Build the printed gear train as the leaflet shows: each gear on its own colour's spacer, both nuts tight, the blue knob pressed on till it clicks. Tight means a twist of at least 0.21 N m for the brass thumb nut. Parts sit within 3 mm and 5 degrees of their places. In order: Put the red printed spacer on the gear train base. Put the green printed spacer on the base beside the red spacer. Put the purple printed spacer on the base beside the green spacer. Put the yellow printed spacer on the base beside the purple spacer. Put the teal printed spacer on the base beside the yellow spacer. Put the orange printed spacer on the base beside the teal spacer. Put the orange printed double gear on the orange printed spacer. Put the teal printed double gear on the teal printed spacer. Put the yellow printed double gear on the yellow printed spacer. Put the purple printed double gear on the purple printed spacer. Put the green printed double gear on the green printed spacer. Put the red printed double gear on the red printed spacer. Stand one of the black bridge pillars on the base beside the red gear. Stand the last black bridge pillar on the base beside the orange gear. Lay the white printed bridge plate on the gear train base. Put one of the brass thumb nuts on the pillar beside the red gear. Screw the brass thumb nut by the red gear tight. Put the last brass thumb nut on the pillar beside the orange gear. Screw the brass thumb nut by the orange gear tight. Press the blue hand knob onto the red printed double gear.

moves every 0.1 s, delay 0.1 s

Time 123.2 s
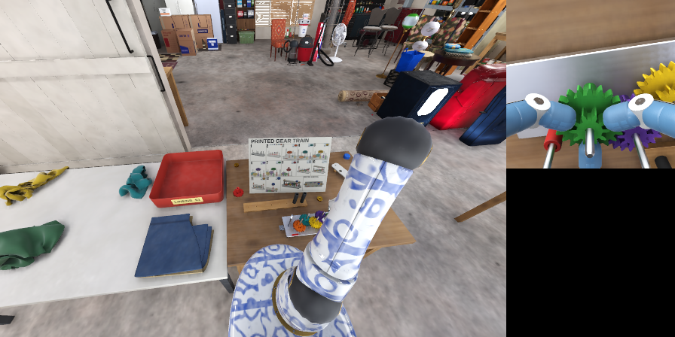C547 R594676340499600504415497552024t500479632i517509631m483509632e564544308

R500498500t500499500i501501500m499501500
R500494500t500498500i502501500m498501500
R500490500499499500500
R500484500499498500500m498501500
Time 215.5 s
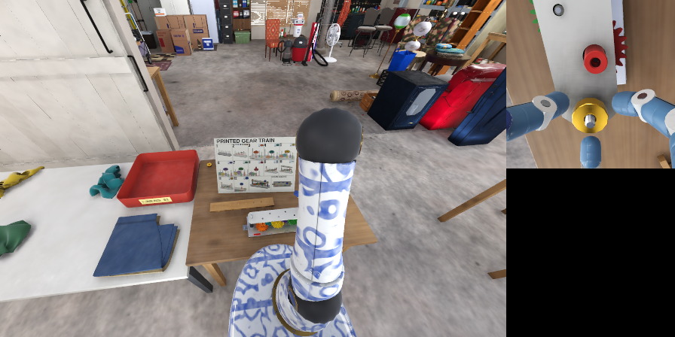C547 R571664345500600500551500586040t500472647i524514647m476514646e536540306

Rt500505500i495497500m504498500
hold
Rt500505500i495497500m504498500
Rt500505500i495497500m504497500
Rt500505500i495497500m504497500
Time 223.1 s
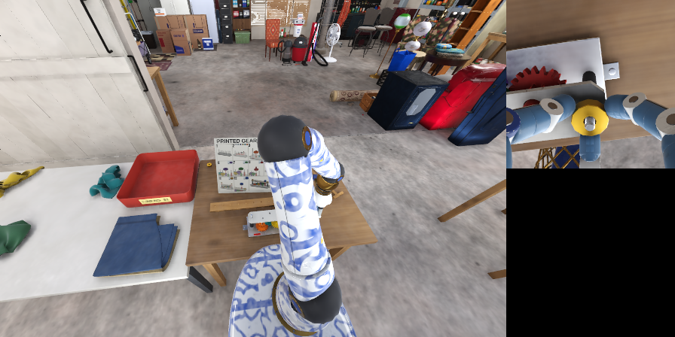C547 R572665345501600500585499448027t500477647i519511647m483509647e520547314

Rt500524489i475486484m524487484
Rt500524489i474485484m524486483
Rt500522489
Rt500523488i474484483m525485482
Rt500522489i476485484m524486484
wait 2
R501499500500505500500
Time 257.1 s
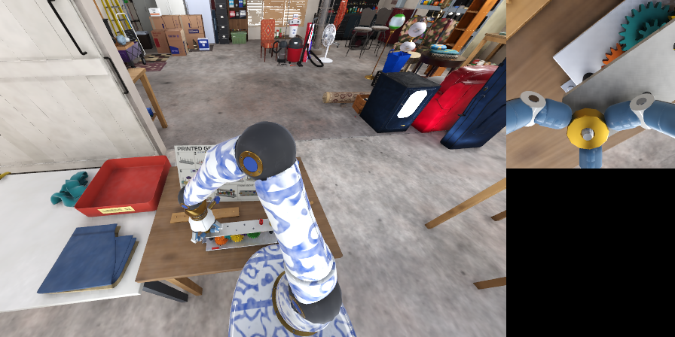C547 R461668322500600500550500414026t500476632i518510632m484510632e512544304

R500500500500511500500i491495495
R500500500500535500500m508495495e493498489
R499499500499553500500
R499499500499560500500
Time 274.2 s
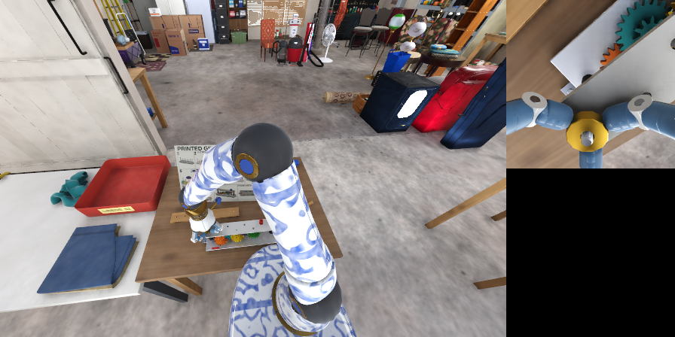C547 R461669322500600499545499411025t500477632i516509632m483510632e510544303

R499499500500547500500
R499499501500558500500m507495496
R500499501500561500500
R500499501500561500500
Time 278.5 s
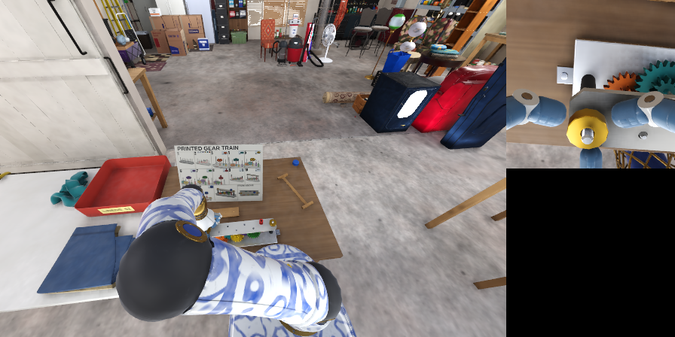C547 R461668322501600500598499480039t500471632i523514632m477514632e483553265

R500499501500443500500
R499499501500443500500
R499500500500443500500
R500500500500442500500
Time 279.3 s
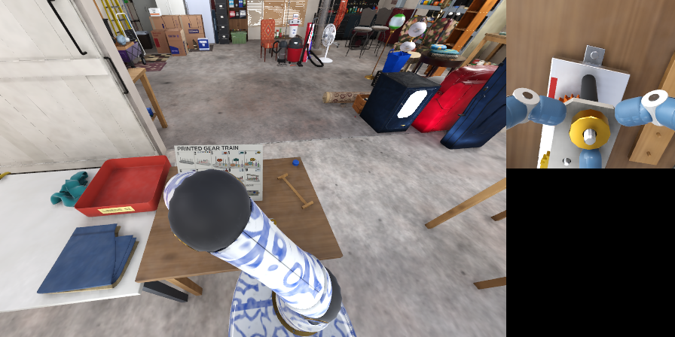C547 R460668323500600501497499600041t500471633i525515632m475514632e495545280

R500500500500443500500
R500500500500443500500
R499500499500443499500
R499500499500443499500
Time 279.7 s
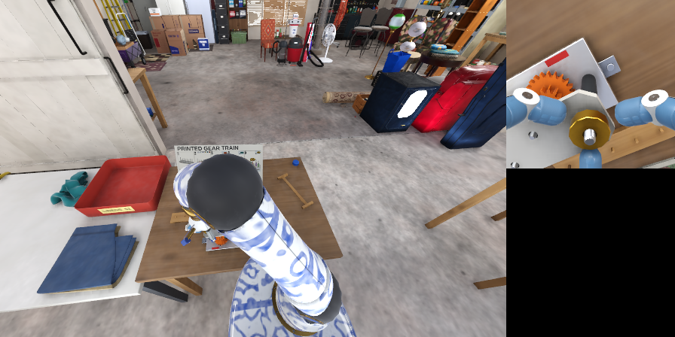C547 R460669322499600501430499571041t500471633i525515632m475514632e498544284

R500499499500443500500
R501499500500442500500
R501501500500443500500e507500511
R500502500500447500500
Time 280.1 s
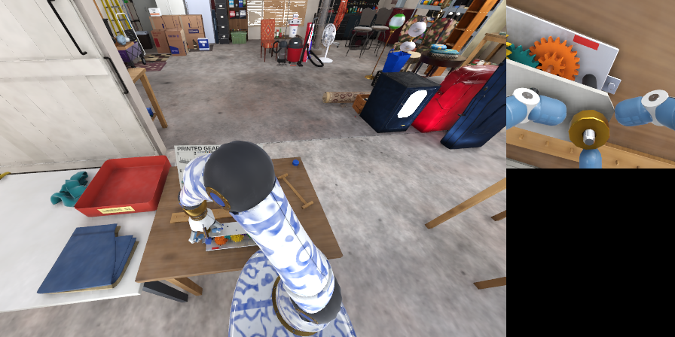C547 R460668322499600500400499494041t500471633i525515632m475514632e502543290

R500501499500467500500
R500500500500487500500
hold
hold
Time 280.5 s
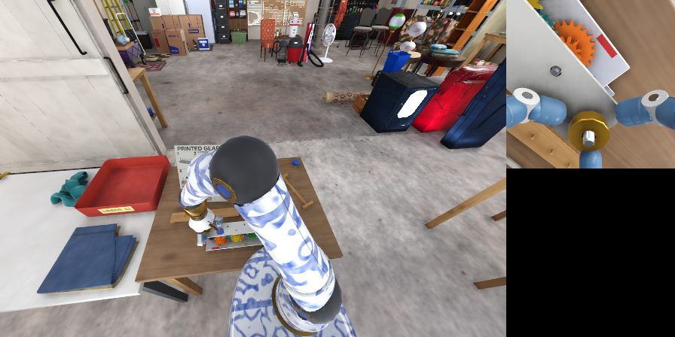C547 R460669322499600500411499454041t500471633i525515632m475514632e503543293

Rt500504500i498499500m502499500
Rt500506500i496497500m504498500
Rm504498500
Rt500504500i496498500m504498500
Ri496498500m504498500
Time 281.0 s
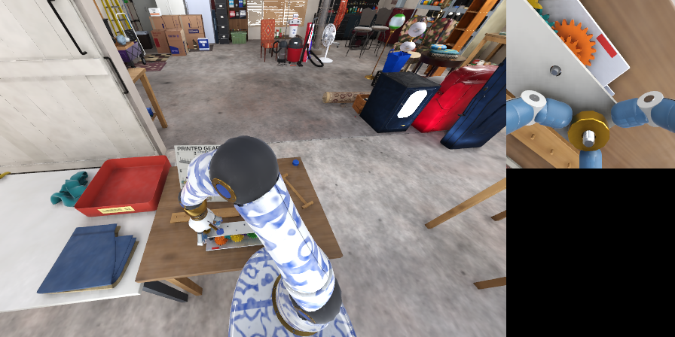C547 R460669322499600500411499455033t500476633i522512632m478513632e503543293

Rt500498500i496498500m504498500
Ri496498500m504497500
Rt500500499i499500500m500499500
Rt500507497i493496495m507496495
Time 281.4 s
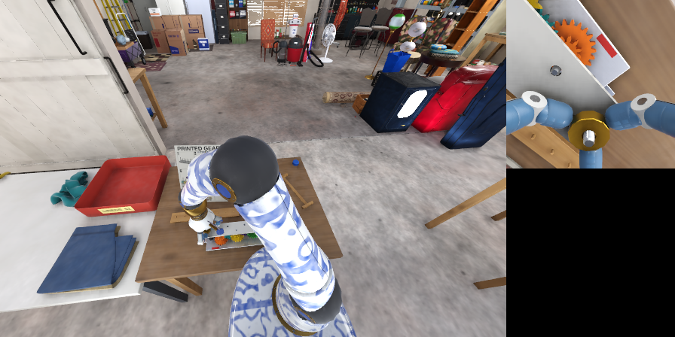C547 R460669322499600500411499455028t500475633i518510633m482510633e504543293

Rt500512494i486492490m514492490
R500500500500504500500t500515492i482490486m519490486
R500499500500525500500t500513492
R500499500500547500500m517490487
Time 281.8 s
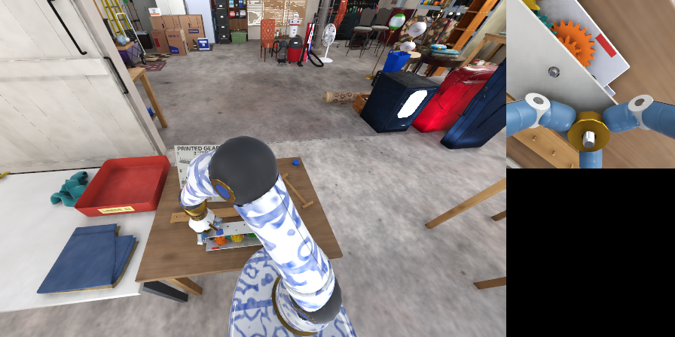C547 R460669322499600500408499461023t500479632i517509631m484510631e503543293

R500499500500557500500
R500499501500558501500
R501499501500559501500
R501499501500560500500e489502484
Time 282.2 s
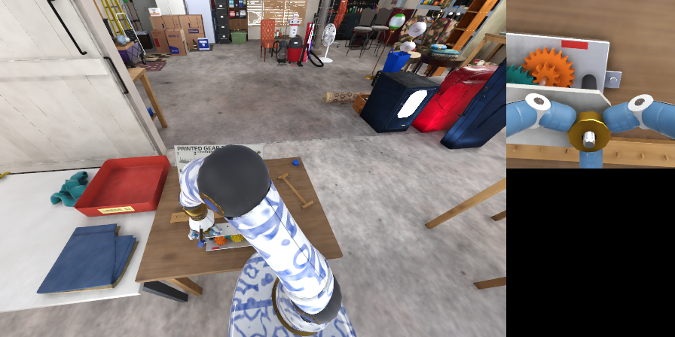C547 R460669323499600500409499541023t500479631i517509631m484510631e500544289

R501499501499560500500
R501499501500557500500
R501499501500548500500
R501499500500538500500
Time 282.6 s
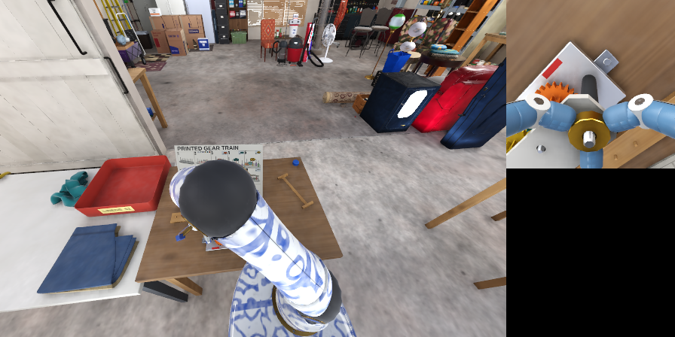C547 R460669323500600500471500596023t500479631i517509631m484510631e496545283

R501499500500533501500
R501499500500532500500t500509495i486494492m511491492
R501499500500533500500t500508495i487495492m510492493e493503489
R501499500500532500500
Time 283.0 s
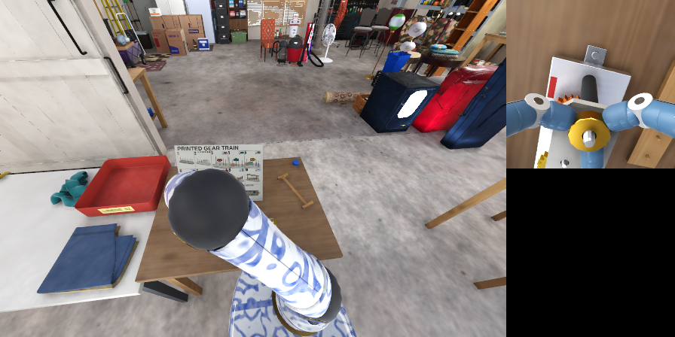C547 R461669323501600500521500598024t500479632i517509632m484510631e493546279

R501499500500532500500t500510494i485495491m511491492
R501499500500532500500t500511493i483495489m512490490
R501499500500533500500t500513493i481494488m514488489
R501499500500531500500t500513492i480494487m514488488
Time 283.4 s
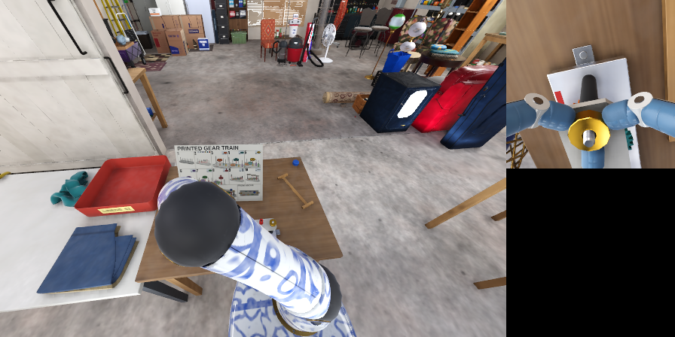C547 R461669323501600500564500577024t500479632i518508632m485511631e491547276

R501499500500524500500m513486488
R501499500501516500500i480496487
R501499500500512500500
R502499499500511500500m511483489
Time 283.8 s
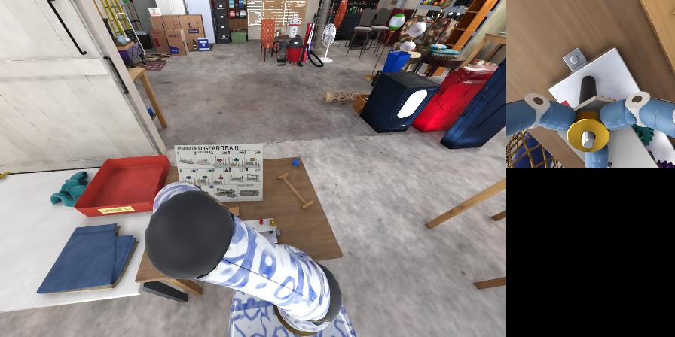C547 R461669323501600500584499554023t500479632i517506631m487513631e489548273

R502499499500511500500
R502499499500511500500i480499488m510482488
R502499499500511500500
R500500500500499500500m510480488
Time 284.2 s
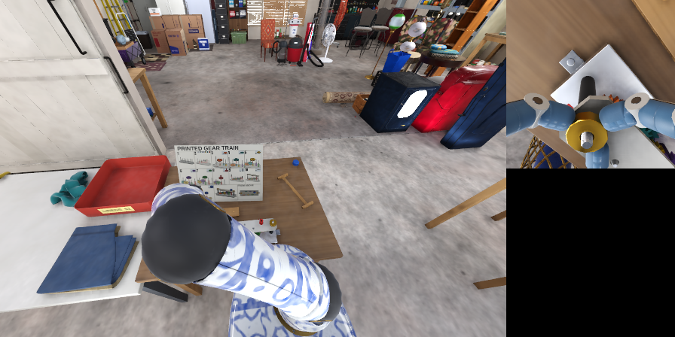C547 R461669323501600500592499540023t500478632i515508631m487514631e488549272

R500500500500494500500
Rt500514491i484496490m509480488
hold
hold
R500499499t500512493i488496492m509484490
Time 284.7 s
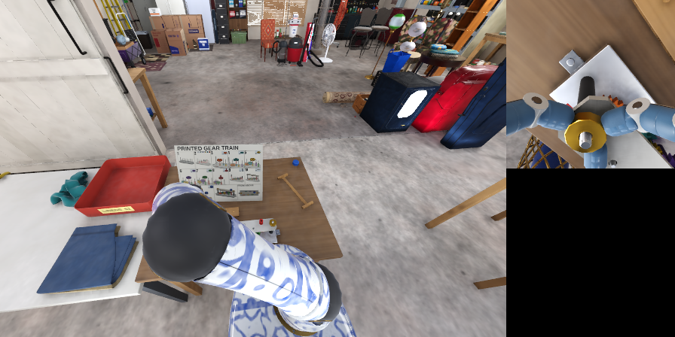C547 R461669323500600500590500544023t500478632i514510630m486513631e488549272

R500498499t500505497i495498497m504494497
R500497499t500499500i499500500m500500501
R500496499500499500500t500499500i500501500m499500500
R500497498500488500500t500499499i500501499m498500499
R499499497500478500500t500498499i501501499m498500499
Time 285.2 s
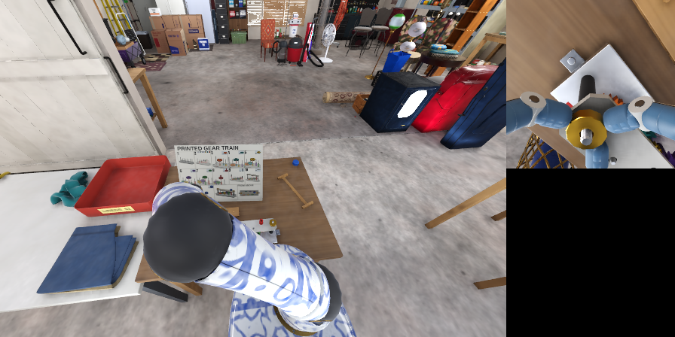C547 R461668323501600500589500546027t500476632i516511632m485514633e489548272

R499500498500483500500t500495500i504502499m494502500
R499500499t500495501i508502500m492502501
R500500499500499500500t500497501i509502501m493501501
Ri506502501m495499500
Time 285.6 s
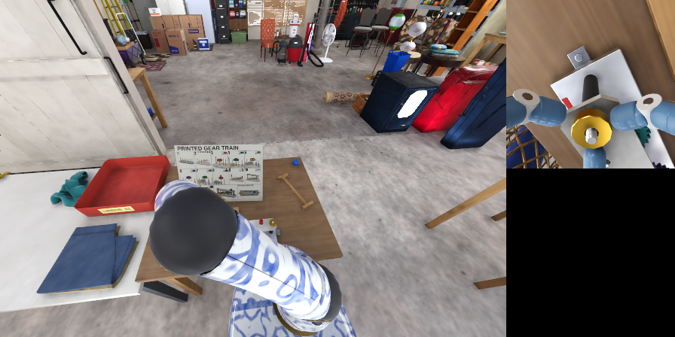C547 R460668322500600500578500562038t500471632i522514632m479516632e490547274

Rt500499500i498498501m502496500
Rt500502500
Ri496498500m504497500
Rt500504500i495498500m504497500
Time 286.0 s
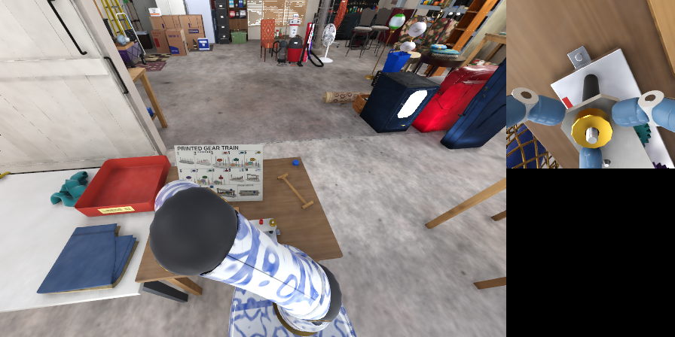C547 R461668322500600500578500562037t500471633i522513633m479512633e490547274

Rt500505500i495498500m504497500
Rt500505500i496497500m504498500
Rt500504500i500500499m505498500
Rt500504500i501500499m500501500
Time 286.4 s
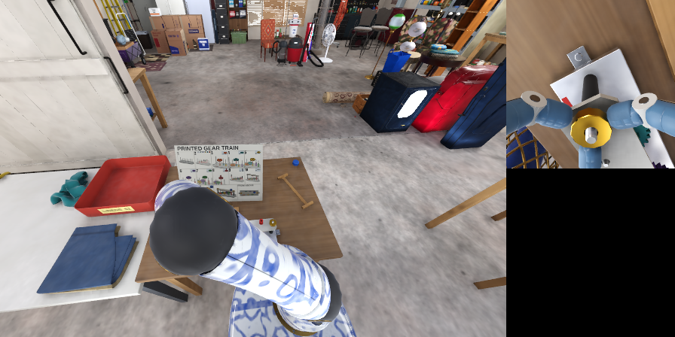C547 R461668322500600500578500562028t500477633i519511633m482510633e490547274

Rt500504500m500501499
Rt500502498i493496497m506496496
Rt500508494i484491490m515491489
Rt500511492i481489487m519489486
Rm518490487
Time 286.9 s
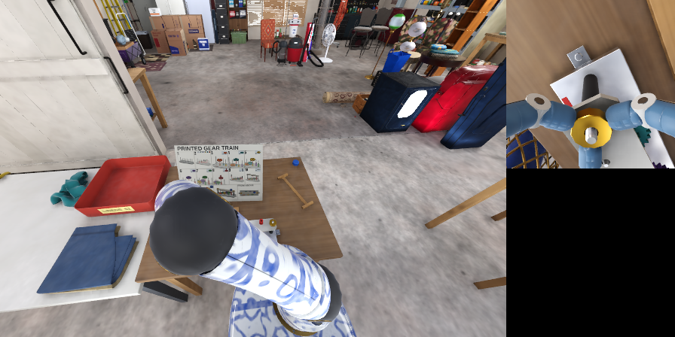C547 R461668322500600500578500562024t500479632i518510632m484509632e490547273

Ri483491489
Rm517491489
Rt500510494
Rm517491488
R500499500500501500500
R500499500500505500500
R500499500500510500500
R499499500500513500500
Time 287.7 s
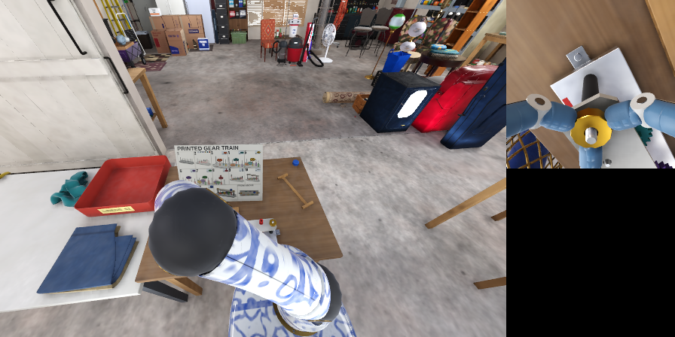C547 R461668322501600500581500558024t500480632i519510632m484509632e490547273

R499499500500514500500t500512492i480491486m518488486
R499499500500514500500t500514491i477491484m520486484
R499499501500513500500t500515489i474491481m521484481
R499499501500510500500t500515490
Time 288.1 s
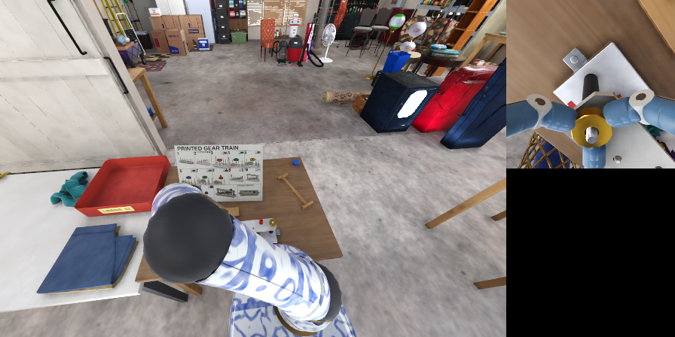C547 R461668322501600500591500541023t500480631i520508632m487511632e489548272

R500499501500507500500m519483481
R500499501500506500500i474493481
R500499501500505500500
R500499501500505500500
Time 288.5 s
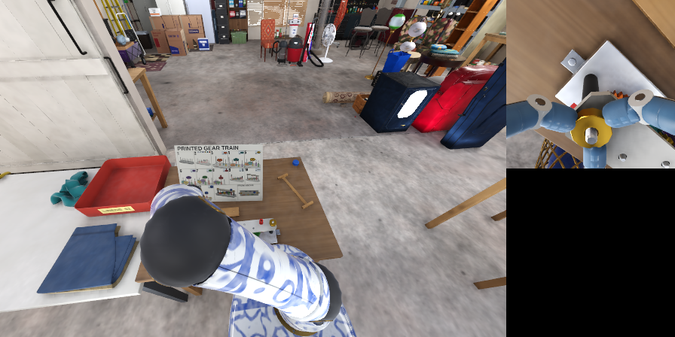C547 R461668322501600500595499532023t500480631i520507632m486512632e488549271

R500499500500505500500i473494482m519482481
R500499500500505500500
R500499500500505500500i473495482m518480481
R500499501500506500500
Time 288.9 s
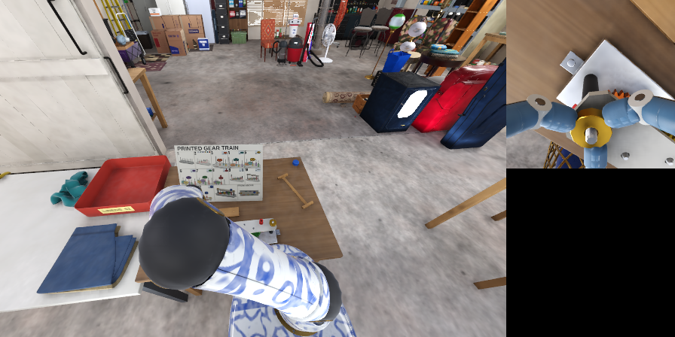C547 R461668322501600500596499526023t500480631i519507631m487512632e488549271

R500500500500499500500
hold
hold
Ri473496482m518479481
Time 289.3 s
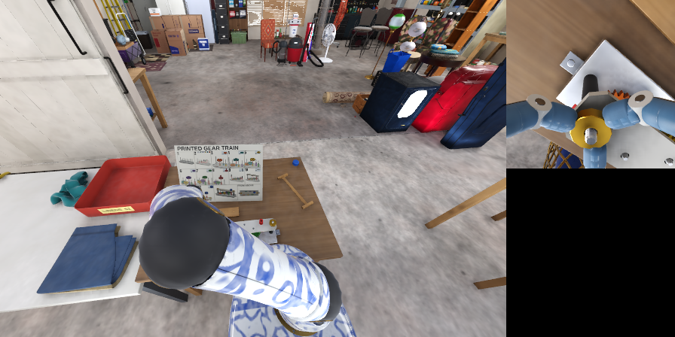C547 R461669322501600500596500527023t500480631i519508631m486512632e488549271

hold
R500500500500502500500
R500500500500505500500
R500500500500507500500
R500500500500506500500i477491483m517479481
R499499500500505500500i481487485m516479482
